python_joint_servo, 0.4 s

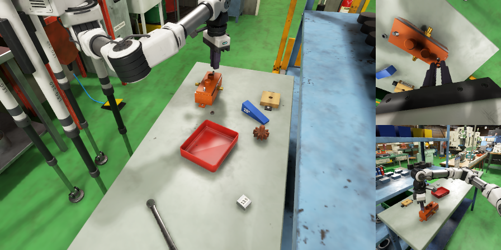R joints 43 95 -78 109 -81 100 -154, 694 91 93, 0 -1 -100, -66 75 0, 12. Torso joints 582. Base. Camera 820 -701 536, -21 69 -69, 96 26 -4
arm.servo_j([0.756, 1.664, -1.364, 1.903, -1.415, 1.741, -2.695])
arm.gripper.move(0.012)
torso.move(0.582)
base.move(0.000, 0.000, 0.000)

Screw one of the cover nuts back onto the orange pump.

arm.servo_j([0.763, 1.648, -1.380, 1.918, -1.432, 1.731, -2.739])
arm.gripper.move(0.008)
